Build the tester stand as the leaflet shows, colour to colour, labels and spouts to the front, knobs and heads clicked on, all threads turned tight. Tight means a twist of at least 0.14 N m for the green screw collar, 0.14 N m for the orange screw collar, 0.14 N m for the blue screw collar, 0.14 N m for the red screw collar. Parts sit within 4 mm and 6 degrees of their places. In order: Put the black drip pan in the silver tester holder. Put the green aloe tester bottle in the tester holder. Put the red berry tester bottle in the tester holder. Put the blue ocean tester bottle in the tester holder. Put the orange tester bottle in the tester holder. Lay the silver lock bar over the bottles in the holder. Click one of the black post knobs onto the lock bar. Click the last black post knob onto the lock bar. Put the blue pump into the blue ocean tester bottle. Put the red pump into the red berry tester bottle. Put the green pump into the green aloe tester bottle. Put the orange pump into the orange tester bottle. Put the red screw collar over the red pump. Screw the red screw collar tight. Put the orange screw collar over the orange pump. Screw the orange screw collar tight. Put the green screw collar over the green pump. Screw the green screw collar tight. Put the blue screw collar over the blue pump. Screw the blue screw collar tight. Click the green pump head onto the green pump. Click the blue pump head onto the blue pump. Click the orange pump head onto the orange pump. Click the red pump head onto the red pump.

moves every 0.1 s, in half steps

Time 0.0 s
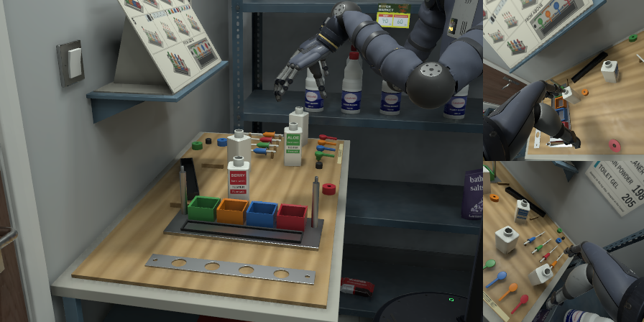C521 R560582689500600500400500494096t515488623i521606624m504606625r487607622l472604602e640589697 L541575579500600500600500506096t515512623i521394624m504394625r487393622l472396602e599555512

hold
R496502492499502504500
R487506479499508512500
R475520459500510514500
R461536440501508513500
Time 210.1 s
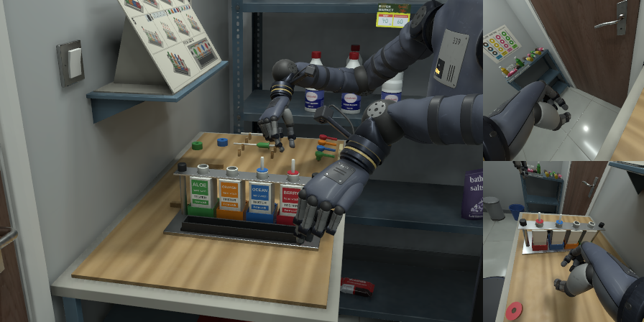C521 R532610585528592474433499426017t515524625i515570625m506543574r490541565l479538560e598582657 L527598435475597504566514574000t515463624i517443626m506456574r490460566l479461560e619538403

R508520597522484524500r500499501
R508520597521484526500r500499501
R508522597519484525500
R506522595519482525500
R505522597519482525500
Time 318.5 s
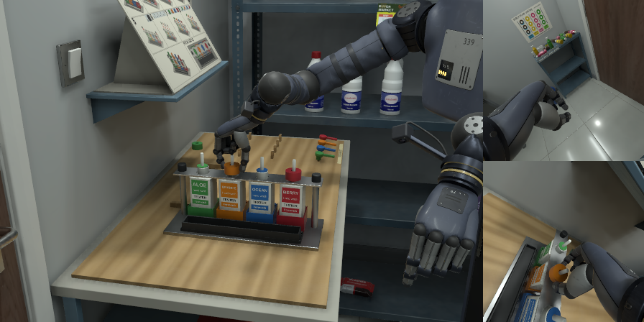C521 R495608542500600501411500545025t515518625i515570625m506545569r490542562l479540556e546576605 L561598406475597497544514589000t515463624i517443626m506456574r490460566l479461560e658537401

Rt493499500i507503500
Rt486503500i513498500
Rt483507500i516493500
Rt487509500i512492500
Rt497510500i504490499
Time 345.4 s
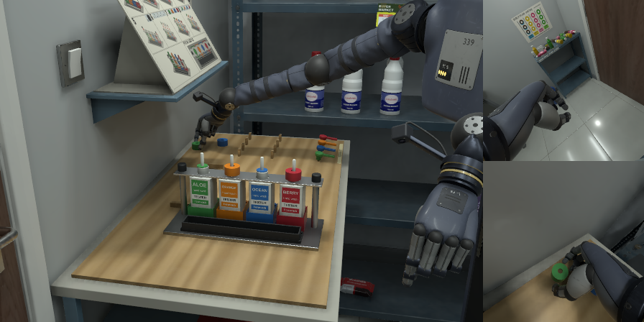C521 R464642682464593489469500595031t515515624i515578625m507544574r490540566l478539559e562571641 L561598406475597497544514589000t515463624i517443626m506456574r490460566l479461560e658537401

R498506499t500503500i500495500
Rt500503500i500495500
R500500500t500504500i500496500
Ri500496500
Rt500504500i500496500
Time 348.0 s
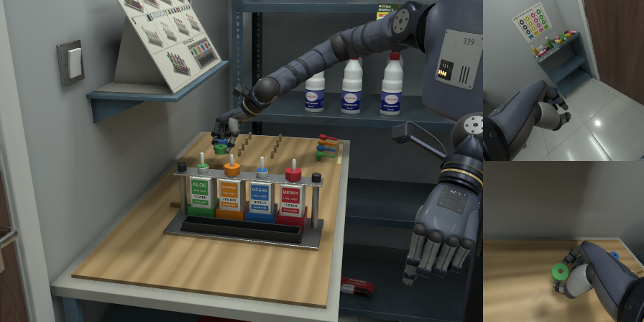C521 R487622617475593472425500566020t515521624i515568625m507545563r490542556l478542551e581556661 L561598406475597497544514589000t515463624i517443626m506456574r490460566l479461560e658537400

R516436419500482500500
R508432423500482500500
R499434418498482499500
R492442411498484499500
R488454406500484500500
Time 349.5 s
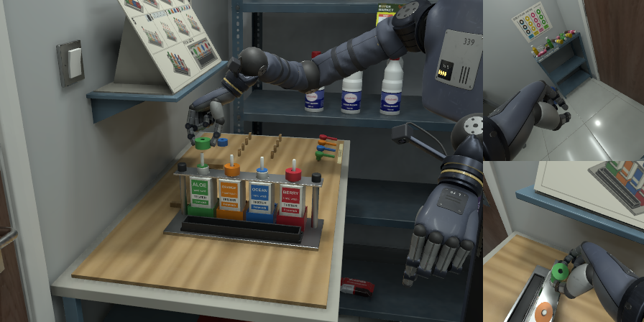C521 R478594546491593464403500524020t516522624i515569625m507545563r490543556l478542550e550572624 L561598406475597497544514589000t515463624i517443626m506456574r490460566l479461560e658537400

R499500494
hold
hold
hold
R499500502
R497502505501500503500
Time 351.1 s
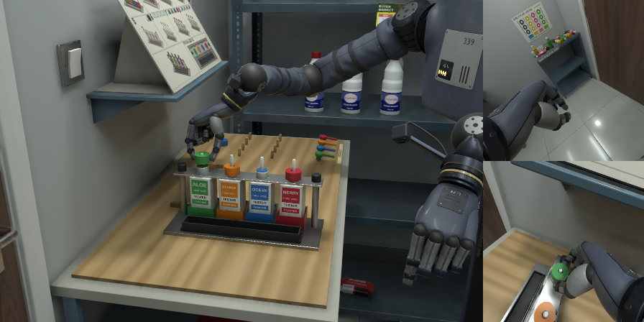C521 R478604546491593464403500524020t516522624i515569625m507545563r490543556l478542550e552575624 L561598406475597497544514589000t515463624i517443626m506456574r490460566l479461560e658537400

R502520501
R502518501
R500514500
R500506500
hold
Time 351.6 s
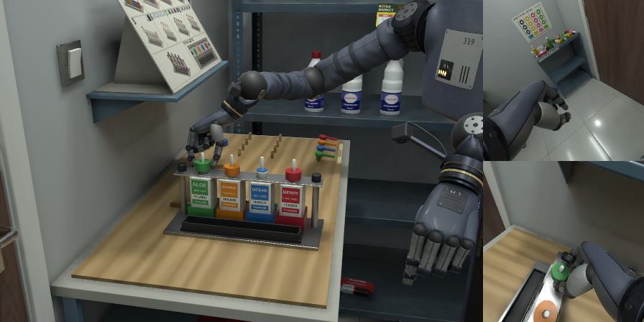C521 R478608546491593464403499524020t516522624i515569625m507545563r490543556l478542550e554577624 L561598406475597497544514589000t515463624i517443626m506456574r490460566l479461560e658537400

R500502500
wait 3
Rt501507499i501493499
Rt499500500i500499500
Rt500498500i500501500
Rt500497500i500503500
Rt500496500i500504500
Rt500495500i500507500m500499503r500499502l500499501
Rt500498500m500499507r500498506l500499503
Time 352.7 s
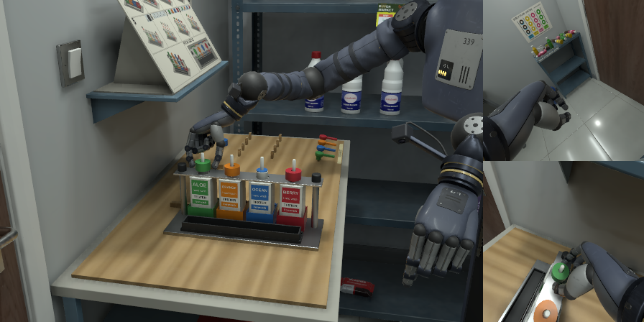C521 R478609546491593464403500524029t515516624i515575626m507544564r490542556l478541551e554577624 L561598406475597497544514589000t515463624i517443626m506456574r490460566l479461560e658537400

Rm500498507r500499504l501498506
Rm499499507r500498504
Rm499500505r500499505l500499502
Rl500500502
Rm500501502r500501503
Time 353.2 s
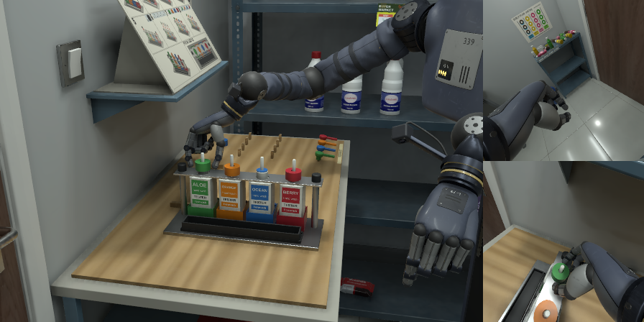C521 R478608546491593464403500524029t515516624i515578626m506543573r490540564l478539557e554577624 L561598406475597497544514589000t515463624i517443626m506456574r490460566l479461560e658537400

R500498500503500499500r500500502l500500503
R501498498509500497500
R501498496518500495500r500500501l501500502
R500498493523500494500
R500498493526500493500
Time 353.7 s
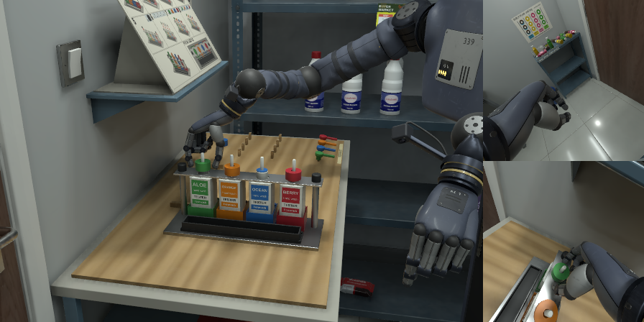C521 R478608546494597477403500524029t515516624i515578626m506544574r490540566l479539559e550575619 L561598406475597497544514589000t515463624i517443626m506456574r490460566l479461560e658537400

R499498494529500493500
R499498494529500493500
R499496494521500494500
R501498496514500497500
R501500498511500498500
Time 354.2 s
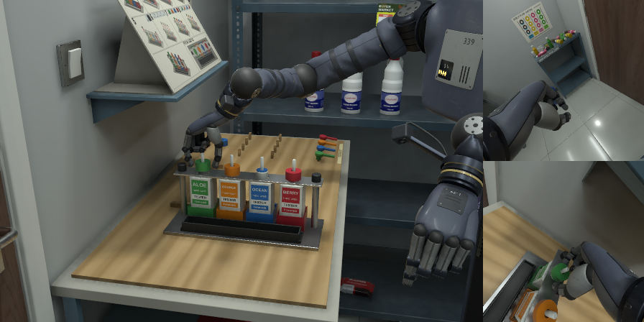C521 R478608545499600497403500524029t515516624i515578626m506544574r490540566l479539559e545572610 L561598406475597497544514589000t515463624i517443626m506456574r490460566l479461560e658537400

R501500498508500498500
R500498500
hold
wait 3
R500502500
hold
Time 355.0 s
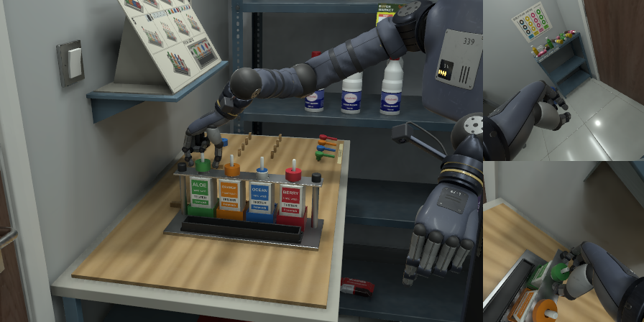C521 R478608545500600500403500524029t515516624i515578626m506544574r490540566l479539559e544572609 L561598406475597497544514589000t515463624i517443626m506456574r490460566l479461560e658537400

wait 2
Rt500505500i500494500
hold
Ri500494500
Rt500504500i500494500
Ri500494499
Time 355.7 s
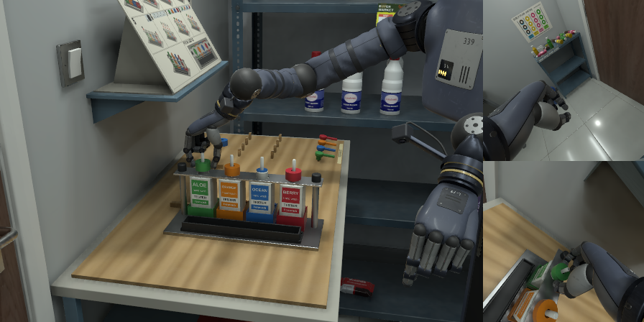C521 R478608545500600500403500524021t515522624i515572626m506544574r490540566l479539559e544572609 L561598406475597497544514589000t515463624i517443626m506456574r490460566l479461560e658537400

Rt500504500i500499499
R502500501t500503500i501494499
Rt500508498i501489498m500500498r500500498l500500498
Rt501513497i502483496m500500497r500500497
Rm500500497l501500497
Rt501514497i502484496m500500497r500500497
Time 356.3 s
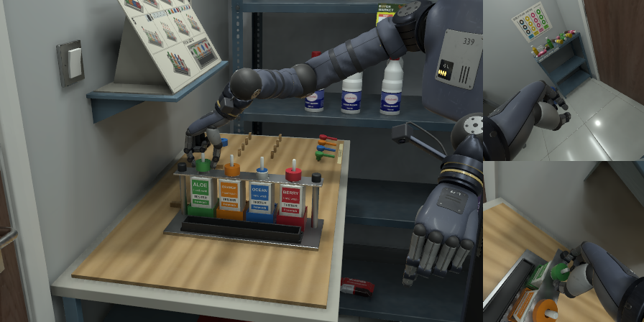C521 R478608545500600500403500524019t516523624i516569625m506544571r490540563l479540557e544572609 L561598406475597497544514589000t515463624i517443626m506456574r490460566l479461560e658537400

Rm500500497r500500497l501501498
Rm500500497l500500498
Rm500500497r500500497l500500498
hold
R500498500500506500500m500500497r500501497l500501498
R500498500500518500500
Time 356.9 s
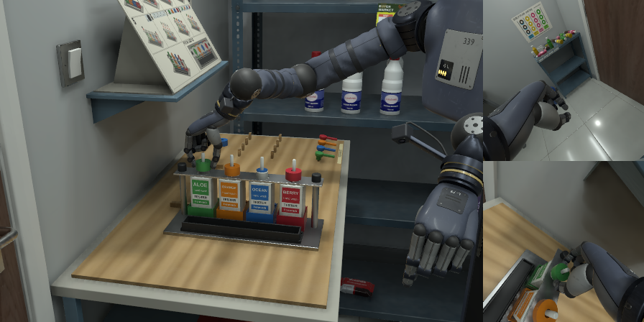C521 R478608546500600500403500525019t515522624i516569625m506544566r490540559l479540554e544572608 L561598406475597497544514589000t515463624i517443626m506456574r490460566l479461560e658537400

R500500500500532500500m500500497r500501498l500501498e492498473
R500500500500542500500
R502500501501548498500i501485497m500501498r500501498l500501498
R501500498501548498500
R501500498500544500500
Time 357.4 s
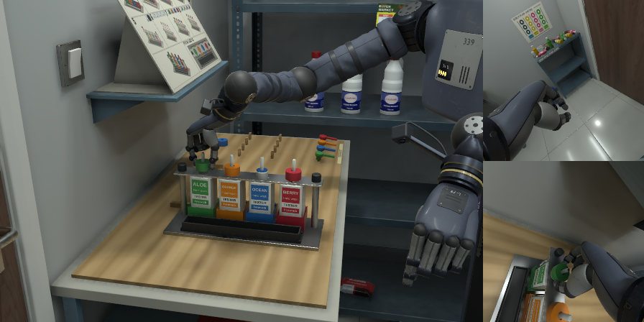C521 R478608546500600500420500560020t515523624i515569626m506545563r490542556l478542551e542572598 L561598406475597497544514589000t515463624i517443626m506456574r490460566l479461560e658537400

R502500501500536500500r499502499
R502500501500524500500
hold
hold
Rt501513497i502488497m500500501
Rt500500499i500500499m500500502r500499501l500500501
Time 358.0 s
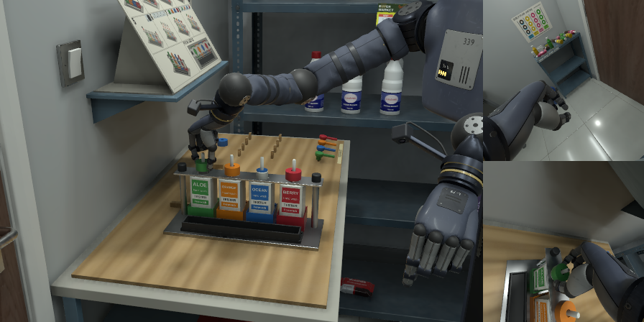C521 R478608546500600500433500574020t515522624i515569626m506545563r490543556l478542551e542572592 L561598406475597497544514589000t515463624i517443626m506456574r490460566l479461560e658537400

R500500500500502500500t499495500i500505500m500500503r500499502l500499502
Rt495496500i505504500r500499503
R500498500500500500500t488500500i512500500m500500502l501499502
Rt482506500i517494500m500500502r500500502l501500502
Rt483509500i515491500
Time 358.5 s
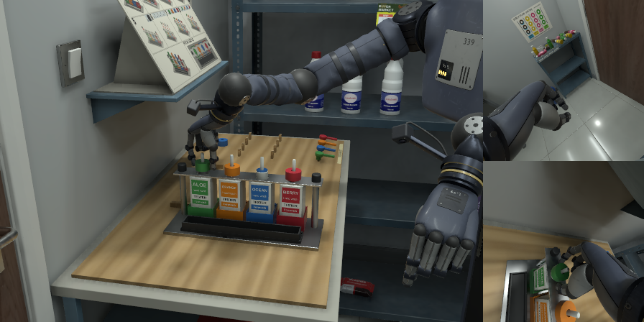C521 R478608546500600500433500574023t504520624i526571626m506545566r490542559l478541553e542572592 L561598406475597497544514589000t515463624i517443626m506456574r490460566l479461560e658537401

Rt492510500i508491500m500500502r500500501
Rt503512500i499488499r500500501l500500501
Rt510515500i492486497
Rt513509500r500500501
hold
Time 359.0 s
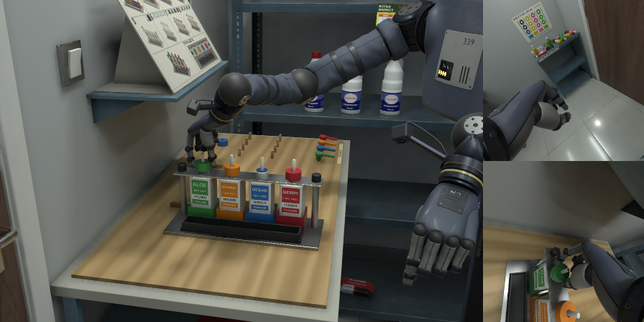C521 R478608546500600500433500574008t497531625i532562626m506545568r490542560l478541555e542572592 L561598406475597497544514589000t515463624i517443626m506456574r490460566l479461560e658537400

Rt512507499i492490496m500500501l501500501
Rt512508499i491490496
Rt513509498i491490496
Rt513510497i491489496
Rt514512497i492489496r500500501
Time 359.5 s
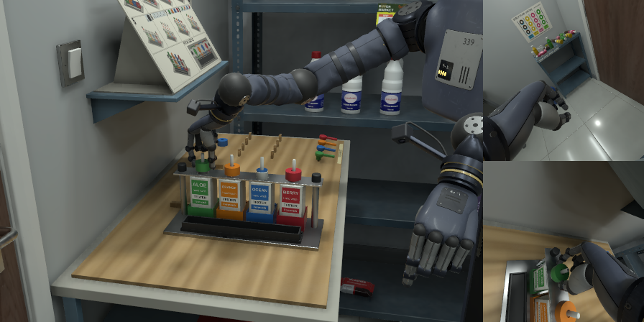C521 R478608546500600500433500574016t505525625i525566626m506545569r490542561l479541556e542572592 L561598406475597497544514589000t515463624i517443626m506456574r490460566l479461560e658537400

Rt513513496i493488496
Rt511514496i494487496
Rt504500499i495501499
Rt502498500i497503500
Rt500496500i499505500
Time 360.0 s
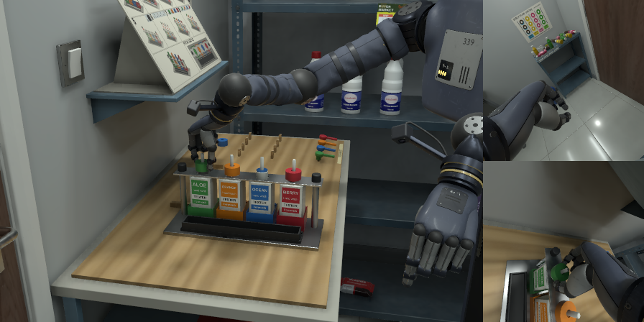C521 R478608546500600500433500574022t515521624i515571626m506545569r490542562l479541556e542572592 L561598406475597497544514589000t515463624i517443626m506456574r490460566l479461560e658537400

Rt497496500i502503500
Rt491499500i509500500
Rt484504500i516496500
Rt482509500i518492500
Rt488510500i511491500
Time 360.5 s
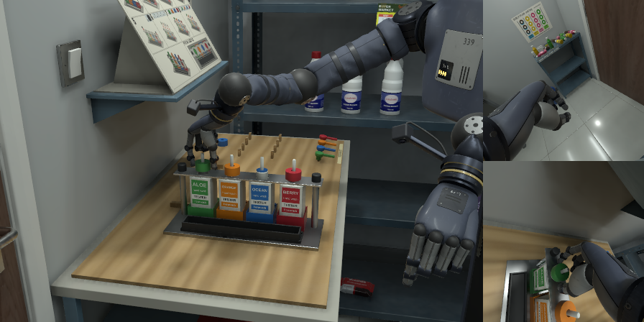C521 R478608546500600500433500574021t500522625i530570626m506545569r490542562l479541556e542572592 L561598406475597497544514589000t515463624i517443626m506456574r490460566l479461560e658537401

Rt498512500i502489499
Rt508514499i494486497
Rt511514499i491485496
Rt512508500i492489497
Rt513507500i492489497
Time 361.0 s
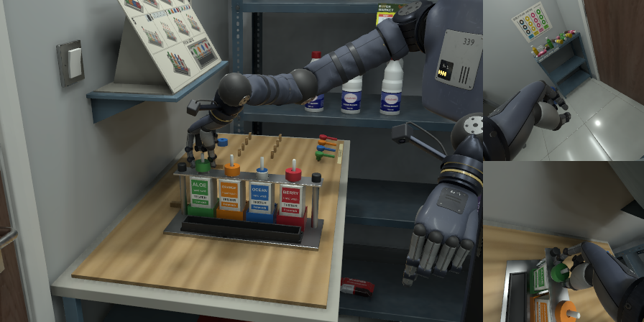C521 R478608546500600500433500574008t497531624i533562626m506545569r490542562l479541556e542572592 L561598406475597497544514589000t515463624i517443626m506456574r490460566l479461560e658537400

Rt513507499i492490496
Rt513509498i491490496
Rt513509497i490489495
Rt514511497i491489496
Rt513512497i492488496
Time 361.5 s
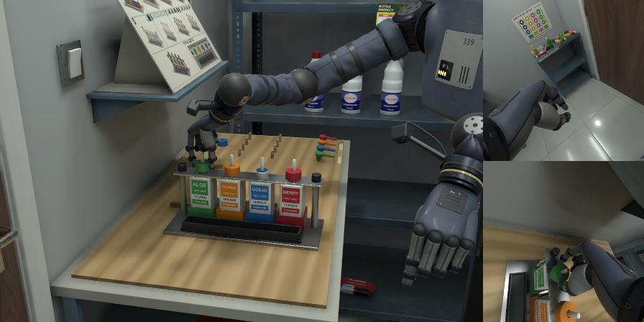C521 R478608546500600500433500574017t507524625i524567626m506545569r490542562l479541556e542572592 L561598406475597497544514589000t515463624i517443626m506456574r490460566l479461560e658537400

Rt512514496i494487496
Ri495486496
Rt502499499i496502500
Rt500496500i498505500
Ri501505500
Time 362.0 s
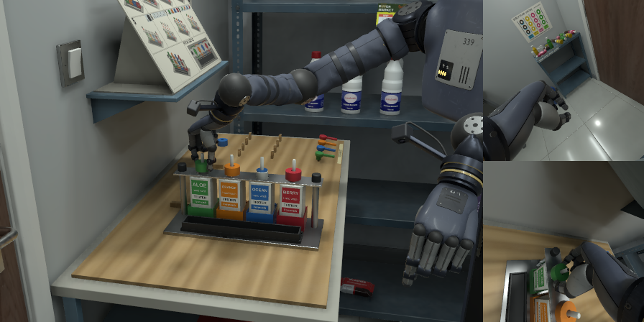C521 R478608546500600500433500574022t515521624i515571626m506545569r490542562l479541556e542572592 L561598406475597497544514589000t515463624i517443626m506456574r490460566l479461560e658537400

Rt493498500i506503500
Rt486502500i514498500
Rt481507500i517493500
Rt484509499i514491500
Rt494511500i506490500
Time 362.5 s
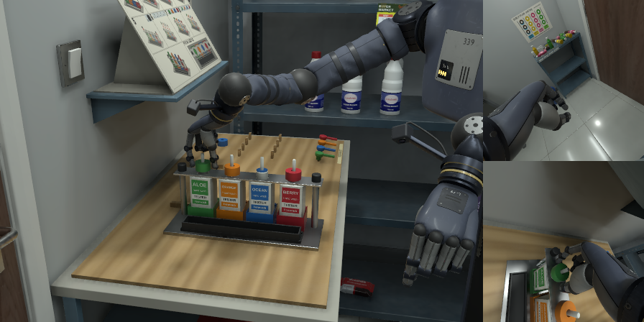C521 R478608545500600500433500574018t496523625i533568626m506545569r490542562l479541556e542572592 L561598406475597497544514589000t515463624i517443626m506456574r490460566l479461560e658537401

Rt505513500i497488498
Rt511515500i492485497
Rt513509500i492488497
hold
Rt513507499i492489496
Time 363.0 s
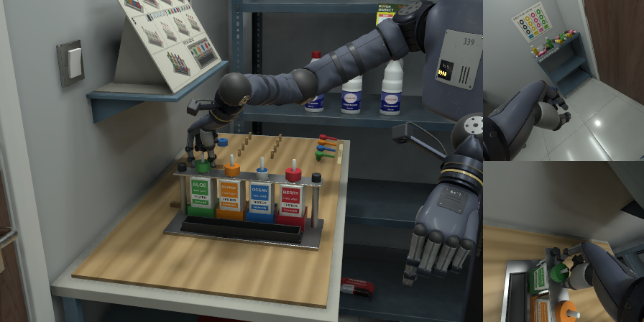C521 R478608546500600500433500574009t499529625i532563626m506545569r490542562l479541556e542572592 L561598406475597497544514589000t515463624i517443626m506456574r490460566l479461560e658537400

Rt513509498i491490495
Rt513509497i490490495
Rt513510497i490489495
Rt513512497i491488496
Rt512514496i493487496
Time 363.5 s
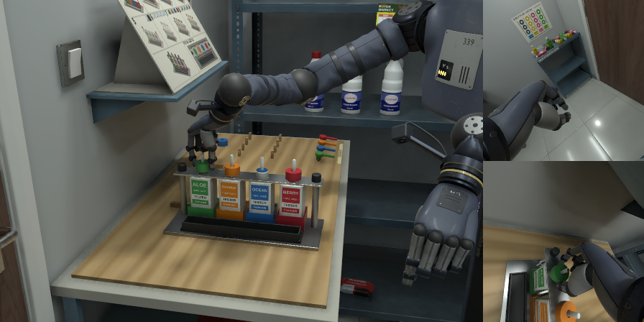C521 R478608546500600500433500574018t509523625i522568626m506545569r490542562l479541556e542572592 L561598406475597497544514589000t515463624i517443626m506456574r490460566l479461560e658537400

Rt510515496i495487496
Rt503500499i496501500
Rt501497499i498504500
Rt499496500i499505500
Rt496497500i503503500
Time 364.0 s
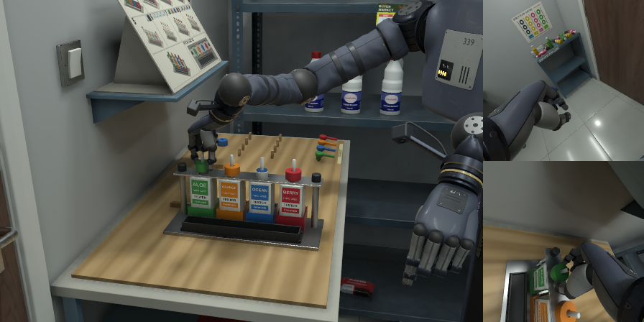C521 R478608546500600500433500574024t515520624i515572626m506545569r490542562l479541556e542572592 L561598406475597497544514589000t515463624i517443626m506456574r490460566l479461560e658537400

Rt489500500i510500500
R500502500t483505500i517495500
Rt483509500i517491500
Rt490510500i510491500
Rt500512500i500489499
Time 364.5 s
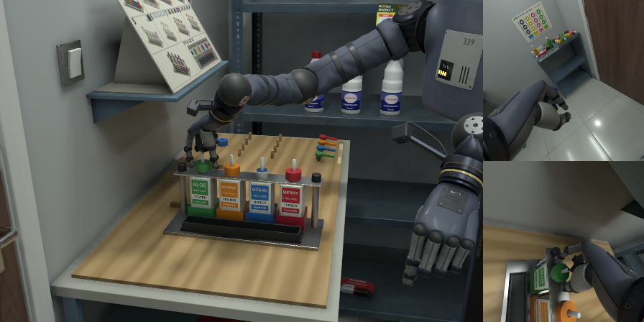C521 R478608545500600500433500574015t495525625i534566626m506545569r490542562l479541556e542572592 L561598406475597497544514589000t515463624i517443626m506456574r490460566l479461560e658537401

Rt509515499i493486497
Rt511514499i491485496
Rt512508500i492489497
Rt513508500
Rt513508499i491490496
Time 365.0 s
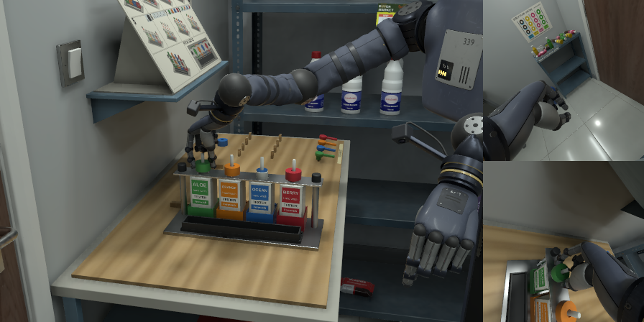C521 R478608545500600500433500574010t499529625i532563626m506545569r490542562l479541556e542572592 L561598406475597497544514589000t515463624i517443626m506456574r490460566l479461560e658537400

Rt514509498i491490496
Rt514510497i490489495
Rt514511497i491488496
Rt513513497i492487496
Rt511515496i494487496
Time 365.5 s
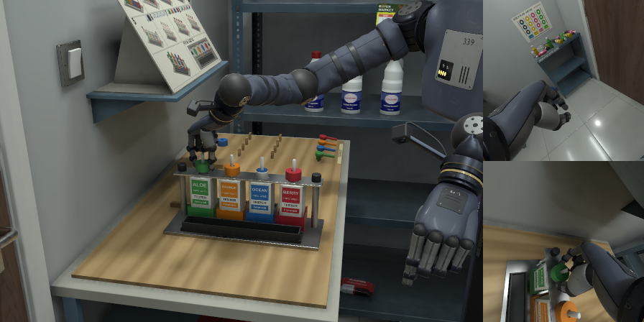C521 R478608546500600500433500574019t511523625i520568626m506545569r490542562l479541556e542572592 L561598406475597497544514589000t515463624i517443626m506456574r490460566l479461560e658537400

hold
Rt501499499i497502500
Rt499495499i499505500
Rt497496500i501504500
Rt492498500i508502500
